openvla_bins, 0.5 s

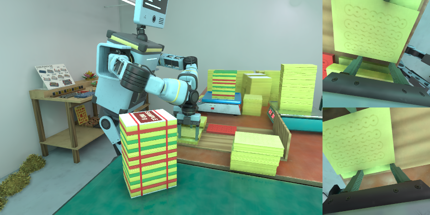R 136 148 1025, 0 97 24, 94 8 -33, 76. L 130 107 1167, 3 95 30, -94 -8 33, 75. Base. Camera 464, -2 -96 -27

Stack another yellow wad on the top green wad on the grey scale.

131 106 128 128 137 130 176 134 106 125 127 136 131 174 128 128 128
